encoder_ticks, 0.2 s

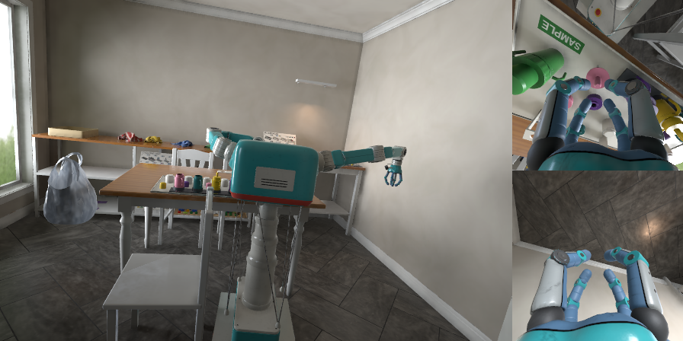R joints 67 98 -77 35 110 -93 -28, 306 -802 193, -1 1 -100, 95 -32 -1, 31, tips 0 -22 123, 22 0 123, 0 22 123, -22 0 123. L joints 93 43 -72 125 -84 88 -83, 326 85 151, 1 0 -100, -100 7 -1, 32, tips 0 22 124, 23 0 123, 0 -23 123, -22 0 123. Torso joints 356. Base. Camera -1401 133 509, 98 -3 -19, -1 -99 12
2815,3165,1175,2449,3296,992,1730,31,0,-22,123,22,0,123,0,22,123,-22,0,123,3104,2534,1234,3465,1096,3052,1105,32,0,22,124,23,0,123,0,-23,123,-22,0,123,356,0,0,2048

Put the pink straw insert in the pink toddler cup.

2815,3165,1175,2449,3296,992,1730,31,0,-22,123,22,0,123,0,22,123,-22,0,123,3100,2534,1231,3465,1090,3050,1104,32,0,23,124,23,0,123,0,-22,123,-22,0,123,356,0,0,2048
